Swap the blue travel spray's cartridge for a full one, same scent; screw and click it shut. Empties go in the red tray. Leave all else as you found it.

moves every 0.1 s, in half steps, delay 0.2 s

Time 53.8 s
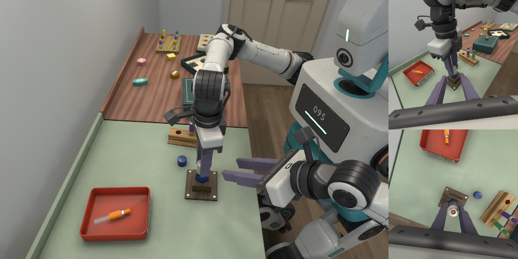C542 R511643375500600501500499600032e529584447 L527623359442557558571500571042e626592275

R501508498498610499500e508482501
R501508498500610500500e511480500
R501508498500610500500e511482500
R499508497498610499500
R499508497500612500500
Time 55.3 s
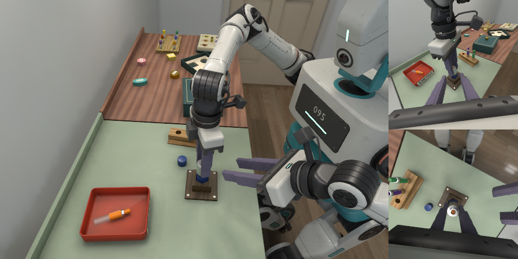C542 R511643374500600500505500400032e539569444 L527623359442557558571500571042e626592275

R499508502502612501500e517486490
R499508502502610501500e509494493
R499508502501610498500e502500496
R499508502501610498500e505496493
R500508500503610499500
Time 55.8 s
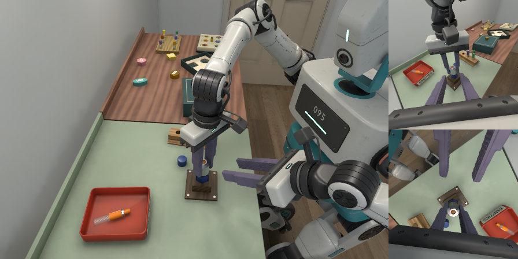C542 R511643374500600500416499445032e543565442 L527623359442557558571500571042e626592275

R502508501503604499510
R502508501501570498500
R502508501501532498500
R502508501503506499500
R502506501502486501500
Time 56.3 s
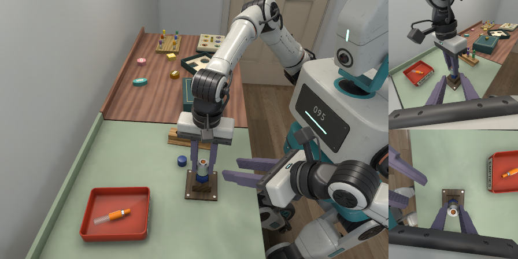C542 R511643374500600499403500524032e547562439 L527623359442557558571500571042e626592275

R500498500500448500500
R500498500498410499500
R498500499498392499500
R500500500500390500500
R500500500500390500500
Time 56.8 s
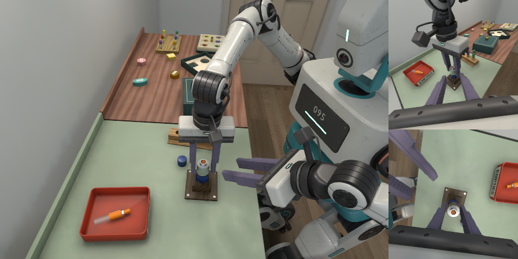C542 R511644374500600500401500488042e544564441 L527623359442557558571500571042e626592275

R500500500500390500500
R500498500500390500500
R500498500499390502500
R500500500499390502500e485516509
R500500500500390500500
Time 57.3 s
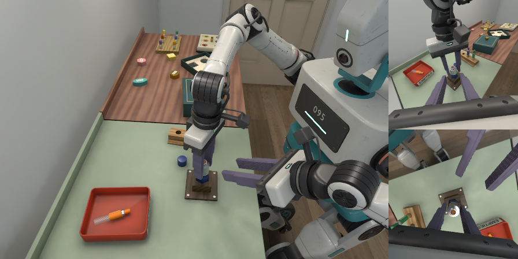C542 R511644374500600500460500408042e538570444 L527623359442557558571500571042e626592275

R500500500501390498500
R500500500498392499500
R500500500498392499500e489516506
R500500500500390500500
R501500498500390500500
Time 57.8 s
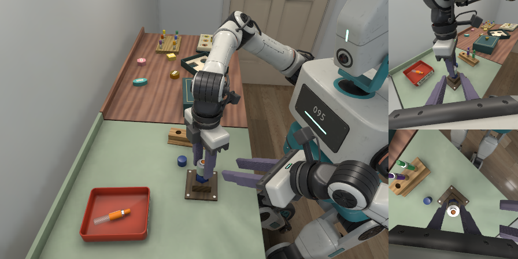C542 R511643375500600500559500419042e533576447 L527623359442557558571500571042e626592275

R500500500500390500500
R500500500500390500500
R500500500500390500500
R500500500500390500500e493512501
R500500500500390500500
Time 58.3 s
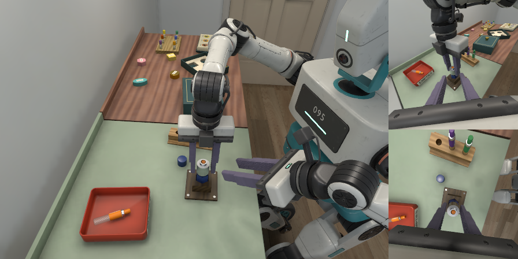C542 R511643374500600500598500520042e530582447 L527623359442557558571500571042e626592275

R500500500500390500500
R500500500500390500500
R500498500500390500500
R500500500500390500500
R500500500500390500500e497510501
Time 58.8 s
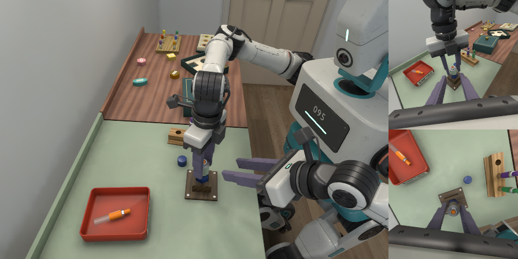C542 R511643374500600500532500595042e528587447 L527623359442557558571500571042e626592275

R500500500500390500500
R500498500500390500500
R500500500500396500485
R500500500500430500500
R500500500500468500500
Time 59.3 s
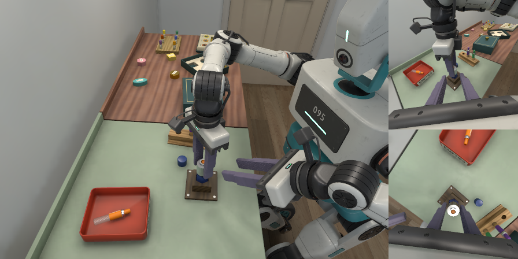C542 R511643375500600500435500576042e527590447 L527623359442557558571500571042e626592275

R500500500500496500500
R500500500500508500500
R500500500500508500494
hold
hold
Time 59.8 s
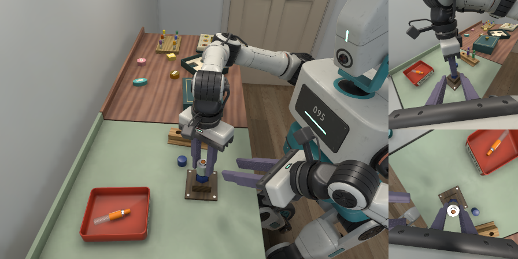C542 R511643374500600500421500562032e526591447 L527623359442557558571500571042e626592275

R500500500500546500500
R500500500500592500500
R500500500500606500500e506482501
R500500500500606500500
R500500500500608500500
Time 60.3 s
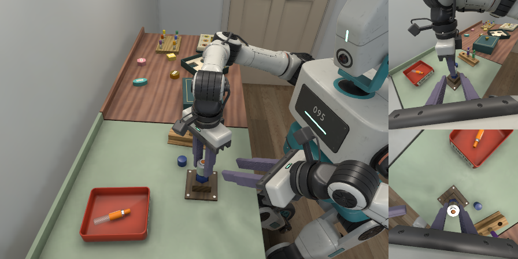C542 R511643374500600500456500590032e527588447 L527623359442557558571500571042e626592275

R500500500500610500500
R500500500501608498500
R500500500501608498500e509480499
R500500500500608500500
R500500500500608500500
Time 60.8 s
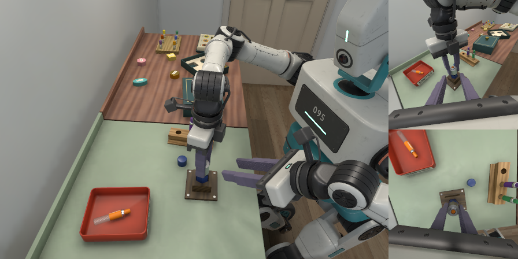C542 R511643374500600500553500585032e529584447 L527623359442557558571500571042e626592275

R500500500500608500500
R500500500500608500500
R500500500500608500500
R500500500500608500500
R500500500500608500500e513478495
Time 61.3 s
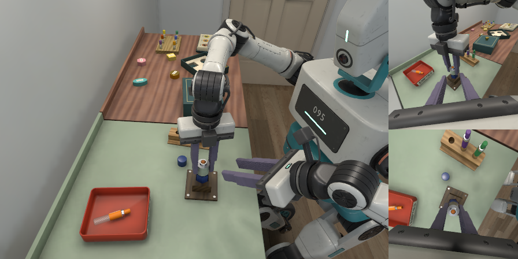C542 R511643374500600500600500498032e531580447 L527623359442557558571500571042e626592275

R500500500500608500500
R500500500500608500500
R500500500500608500500
R500500500500608500500
R500500500500608500500e519474491
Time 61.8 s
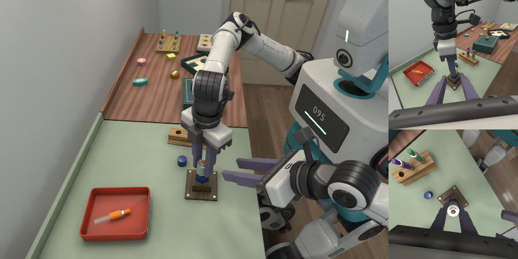C542 R511643375500600500551500414032e534575446 L527623359442557558571500571042e626592275

R500500500500608500500
R500498500500608500500
R500498500500608500500
R500498500500608500500
R501500498500608500500
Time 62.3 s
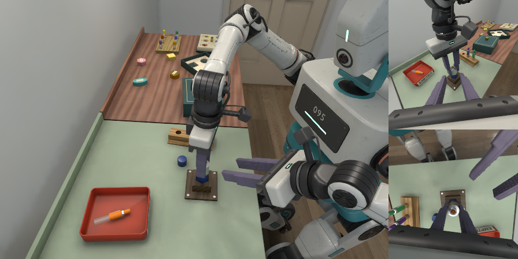C542 R511643375500600500462500407032e538570445 L527623359442557558571500571042e626592275

R501500498500608500500
R500500500500608500500
R500498500500602500510
R500498500500570500500
R500498500500532500500
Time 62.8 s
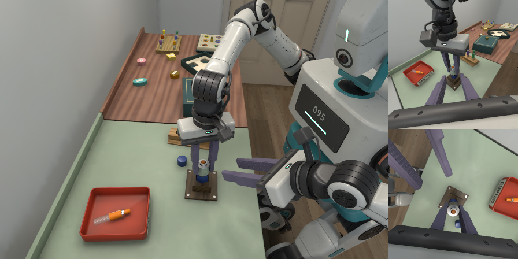C542 R511643375500600500401500484032e544565442 L527623359442557558571500571042e626592275

R500500500500504500500
R500500500500484500500
R500500500500446500500e492506503
R500500500500408500500
R500502500500392500500
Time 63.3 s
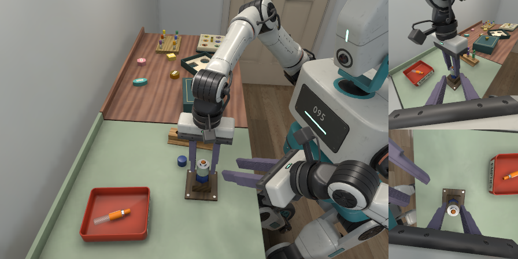C542 R511643374500600500401500512042e545564441 L527623359442557558571500571042e626592275

R499502502500390500500
R500500500500390500500
R500500500500390500500
R500500500500390500500
R500500500500390500500
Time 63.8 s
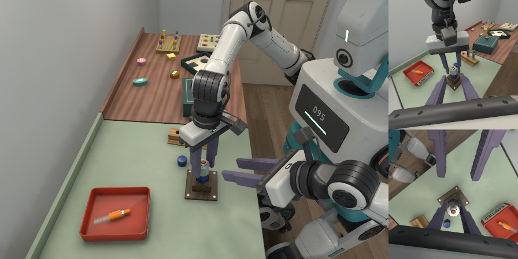C542 R511643374500600500442500419042e538570444 L527623359442557558571500571042e626592275

R498500499500392500500e486516507
R500500500500392500500
R500500500500390500500
R500502500500390500500
R500500500498390499500
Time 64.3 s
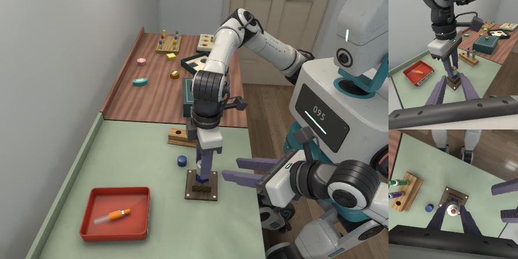C542 R511643374500600500530500405042e535574446 L527623359442557558571500571042e626592275

R500500500498390499500
R500500500500390500500e492514503
R500500500500390500500
R500500500500390500500
R500500500500390500500
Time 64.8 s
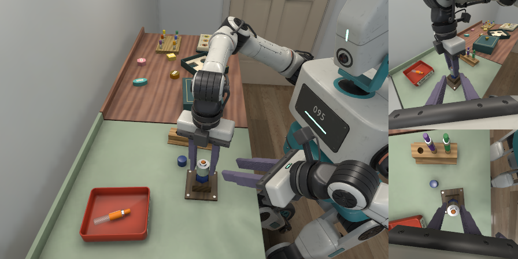C542 R511643374500600500599500488042e531580447 L527623359442557558571500571042e626592275

R500500500500390500500
R500500500500390500500
R500502500500390500500e496512500
R500502500500390500500
R500500500500390500500
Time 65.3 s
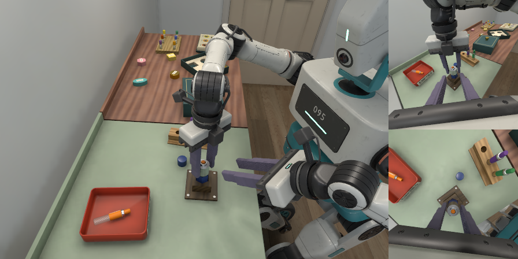C542 R511643374500600500568500573042e528585447 L527623359442557558571500571042e626592275

R500500500500390500500
R500500500500390500500
R500500500500390500500
R500500500500390500500
R500500500500396500483e498506499
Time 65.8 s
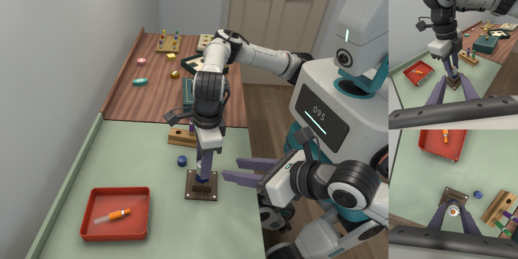C542 R511643374500600500461500592042e527590447 L527623359442557558571500571042e626592275

R500500500500430500500
R500500500500468500500
R500500500500496500500
R500500500500508500500
R500500500500508500500
